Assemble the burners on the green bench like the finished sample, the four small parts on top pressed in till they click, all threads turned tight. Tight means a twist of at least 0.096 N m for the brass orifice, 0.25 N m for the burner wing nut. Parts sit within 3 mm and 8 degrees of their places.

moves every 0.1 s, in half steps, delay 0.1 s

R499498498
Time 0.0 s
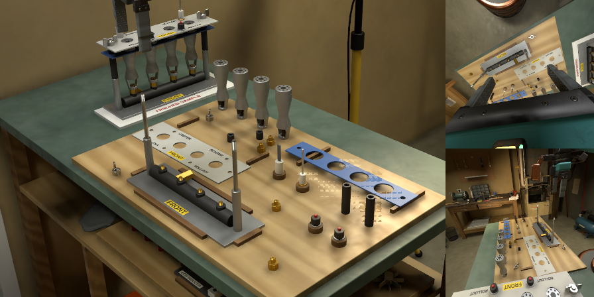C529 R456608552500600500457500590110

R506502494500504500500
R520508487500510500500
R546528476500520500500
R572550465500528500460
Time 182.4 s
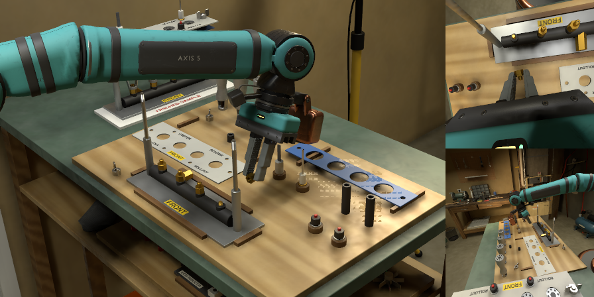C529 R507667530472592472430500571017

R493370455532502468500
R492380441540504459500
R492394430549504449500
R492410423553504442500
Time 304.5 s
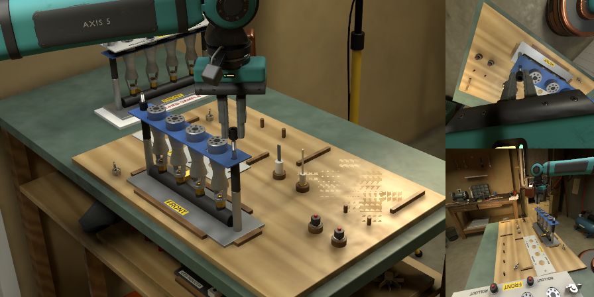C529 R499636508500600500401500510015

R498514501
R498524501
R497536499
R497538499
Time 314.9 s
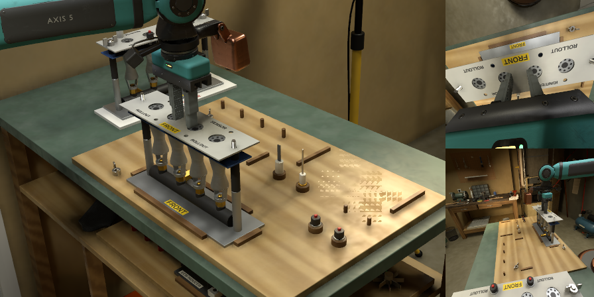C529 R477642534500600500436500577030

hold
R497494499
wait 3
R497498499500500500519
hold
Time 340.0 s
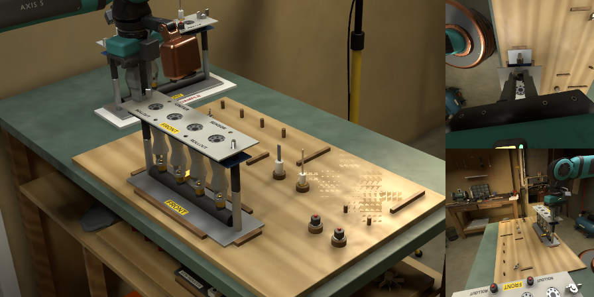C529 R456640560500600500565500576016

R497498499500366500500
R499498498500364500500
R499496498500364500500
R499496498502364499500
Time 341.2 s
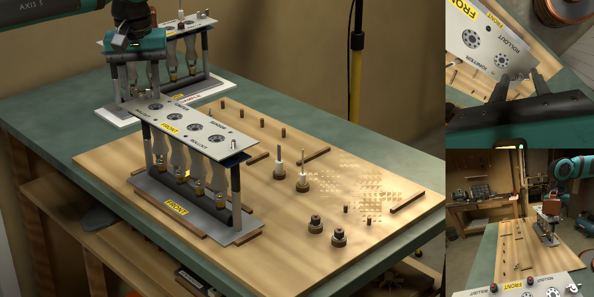C529 R456640560500600500401500487046

R499498498500380500500
R499498498500456500500
R499498498500546500460
R499498498500612500460
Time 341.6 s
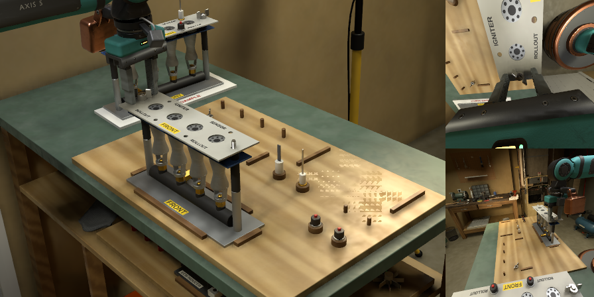C529 R456640560500600500431500428046

R497498499500634500460
R497498499500636500476
R497498499500636500500
R497498499500636500500
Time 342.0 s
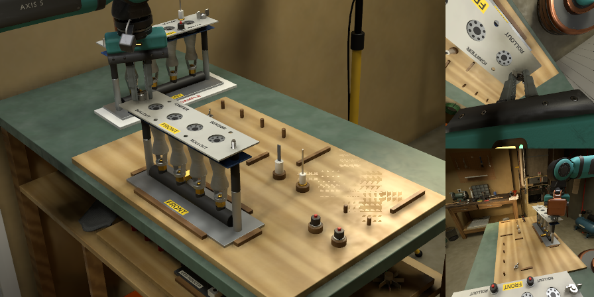C529 R456641560500600500400500492016

R497498499500636500500
R497498499500636500500
R497498499500636500500
R497498499500636500500
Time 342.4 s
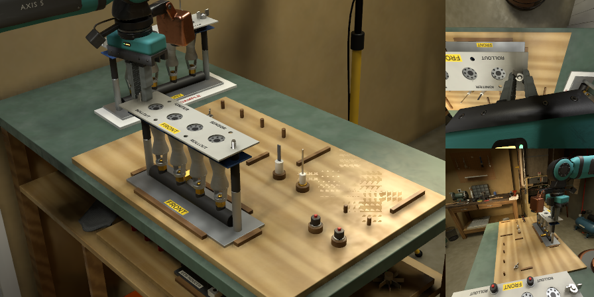C529 R456641560500600500427500568016

R497498499500636500500
R497498499500636500500
R497498499500636500500
R497498499500636500500
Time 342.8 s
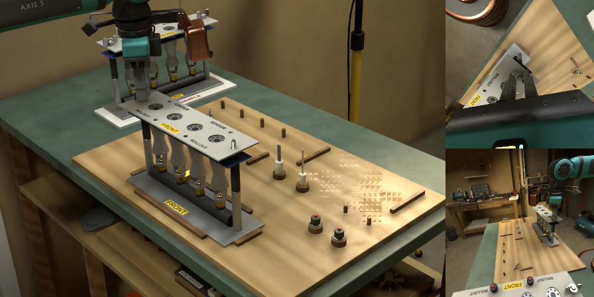C529 R456641560500600500502500600016

R497498499500628500500
R497498499500590500500
hold
hold
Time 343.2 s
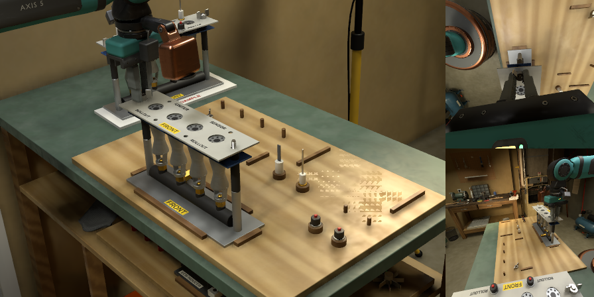C529 R456641560500600500571500571016

hold
hold
R497496499500502500530
R497496499500496500500
R497498499500462500500
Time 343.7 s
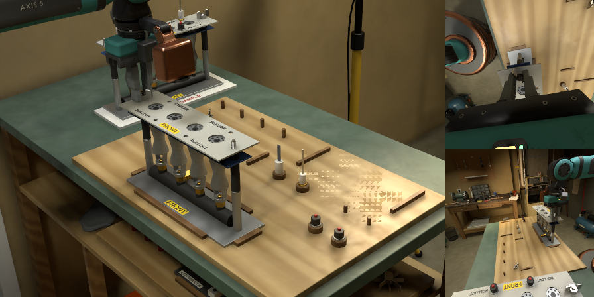C529 R456641560500600500575500567017

R499498498500420500500
R499498498500390500500
R499498498500380500500
R497498499500378500500
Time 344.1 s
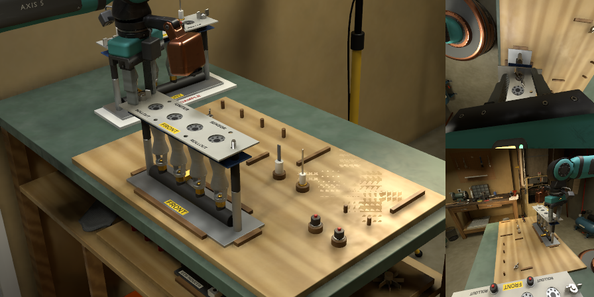C529 R456641560500600500545500589046

R499498498500378500500
R499498498502380499500
R499498498502380499500
R497498499502380499500
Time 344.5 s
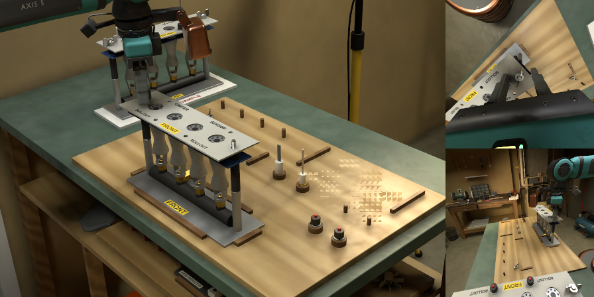C529 R456641560500600499472500596046

R497498499500378500500
R499498498500378500500
R499498498500378500500
R499496498501380502500
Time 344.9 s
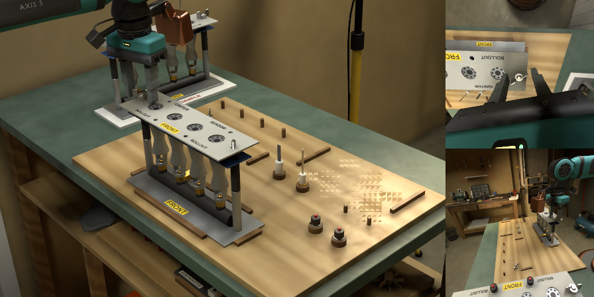C529 R455641560500600500419500559046

R499496498501380502500
R499498498500380500500
R499498498500378500500
R496498498500378500500
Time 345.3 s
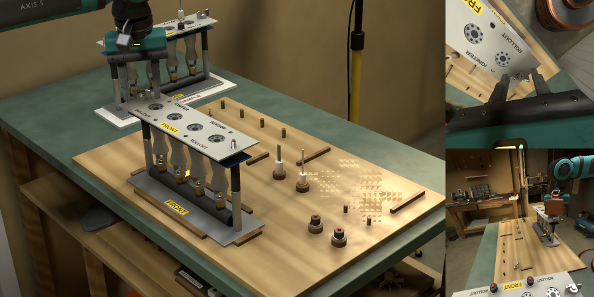C529 R456641560500600500402500479046

R499498498500394500500
R499500498500468500500
R499498498500552500460
R499498498500612500460
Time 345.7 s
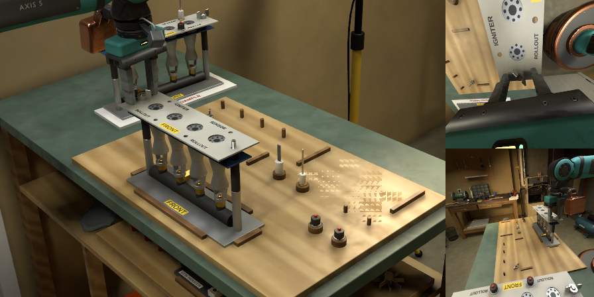C529 R456641560500600500432500427046

R497498499500634500460
R497498499500636500500
R497498499500636500500
R497498499500636500500
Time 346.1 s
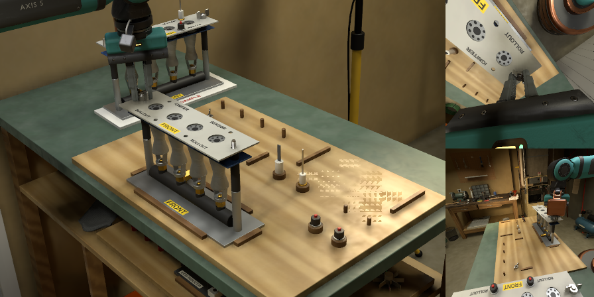C529 R456641560500600500400500492016

R497498499500636500500
R497498499500636500500
R497498499500636500500
R497498499500636500500
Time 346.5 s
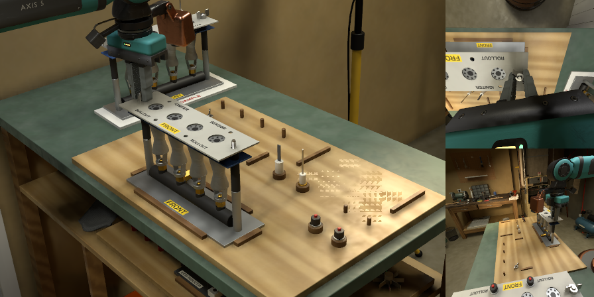C529 R456641560500600500427500569016

R497498499500636500500
R497498499500636500500
R497498499500636500500
R497498499500636500500
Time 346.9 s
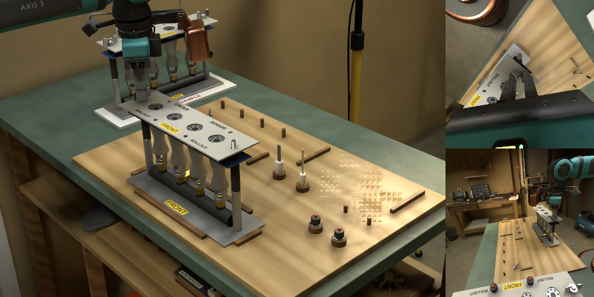C529 R456641560500600500492500600016

R497498499500620500500
R497498499500542500500
R497498499500454500530
R497498499500388500500
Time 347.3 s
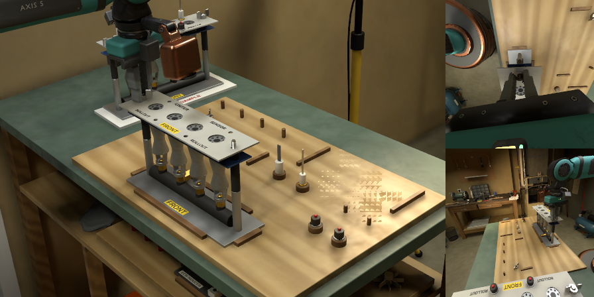C529 R456641560500600500565500576016

R497496499500366500500
R499496498500364500500
R499498498500364500500
R499498498502364499500
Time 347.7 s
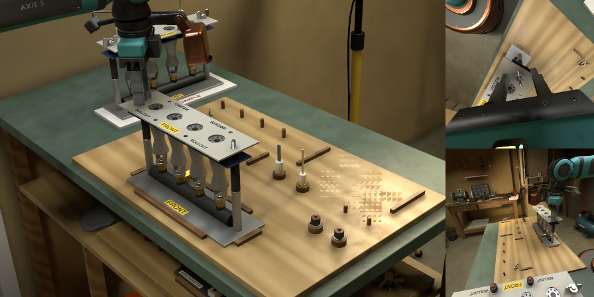C529 R456641560500600500508500600046

R499498498502364499500
R499498498502364499500
R499498498500364500500
R499498498500364500500
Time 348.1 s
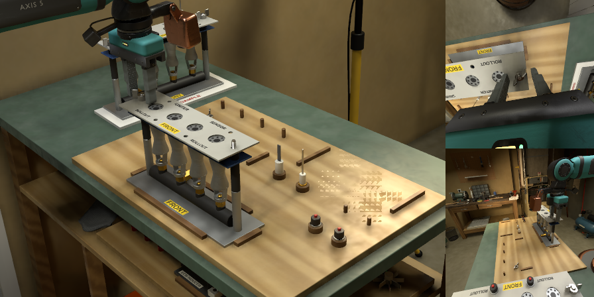C529 R456641560500600500424500565046

R499498498500364500500
R499498498500366500500
R497498499500366500500
R497498499501364502500
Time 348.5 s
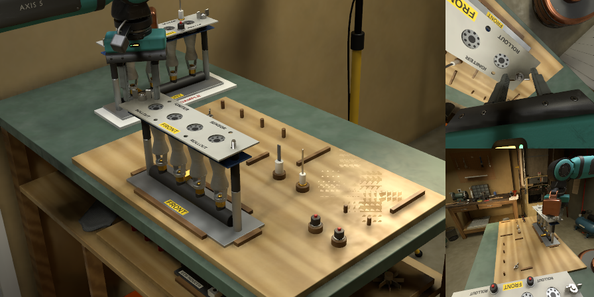C529 R456641560501600500401500487046

R499498498501380502500
R499498498500458500500
R499498498500546500460
R497498499498612501460
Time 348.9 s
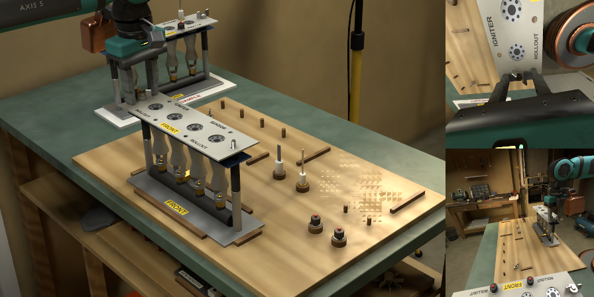C529 R456641560500600500431500428046

R499498498500632500460
R499498498500636500474
R497498499500636500500
R497498499500636500500
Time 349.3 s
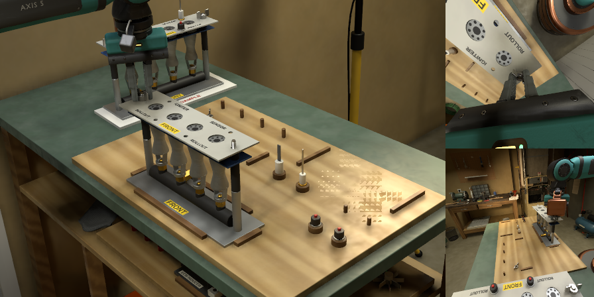C529 R456641560500600500400500492016

R497498499500636500500
R497498499499636498500
R497498499499636498500
R497498499499636498500
